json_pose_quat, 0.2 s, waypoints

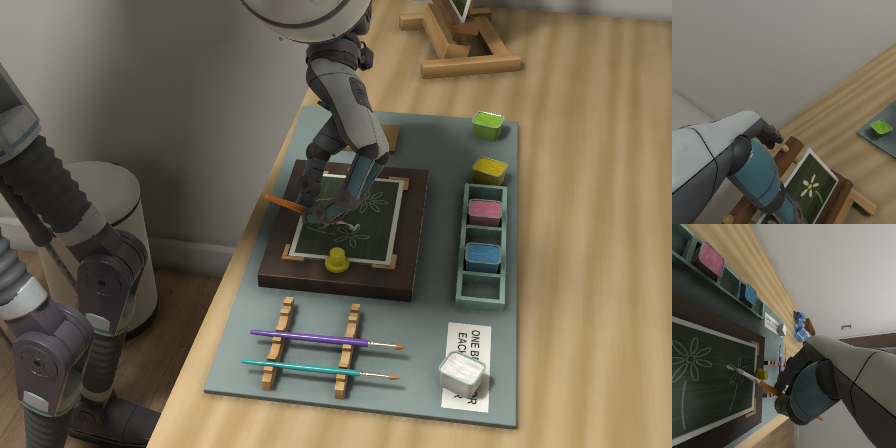R 549 -150 105, -36 -54 -76, 83 -56 0, 4, tips 21 44 153, 33 68 154, 9 69 154. L 636 472 222, 0 0 -100, -100 0 0, 119, tips 21 13 152, 30 -130 154, 6 -130 154. Camera 833 -976 781, -23 74 -63, 96 29 -1
{"right": {"position": [0.549, -0.150, 0.105], "rotation": [0.164, 0.828, 0.442, -0.304], "gripper": 0.004, "thumb": [0.021, 0.044, 0.153], "index": [0.033, 0.068, 0.154], "middle": [0.009, 0.069, 0.154]}, "left": {"position": [0.636, 0.472, 0.222], "rotation": [0.000, 0.707, -0.707, 0.000], "gripper": 0.119, "thumb": [0.021, 0.013, 0.152], "index": [0.030, -0.130, 0.154], "middle": [0.006, -0.130, 0.154]}}

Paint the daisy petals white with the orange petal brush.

{"right": {"position": [0.561, -0.152, 0.109], "gripper": 0.000, "thumb": [0.023, 0.060, 0.148], "index": [0.031, 0.058, 0.150], "middle": [0.008, 0.061, 0.150]}}
